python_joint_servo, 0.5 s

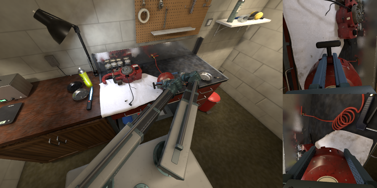R joints 47 66 66 43 -64 -158, 594 -535 175, 75 10 -66, -64 -15 -75, 80. L joints -59 120 134 -47 -74 -19, 568 -361 176, 74 12 -66, 66 4 75, 16. Torso joints 744. Camera 34 -27 790, 60 -20 -77, -32 -95 0
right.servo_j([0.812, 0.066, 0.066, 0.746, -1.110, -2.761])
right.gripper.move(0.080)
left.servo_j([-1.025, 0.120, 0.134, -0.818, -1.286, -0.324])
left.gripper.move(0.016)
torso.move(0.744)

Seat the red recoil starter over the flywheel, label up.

right.servo_j([0.805, 0.064, 0.064, 0.741, -1.123, -2.764])
left.servo_j([-1.026, 0.122, 0.135, -0.803, -1.263, -0.332])
left.gripper.move(0.000)
torso.move(0.802)
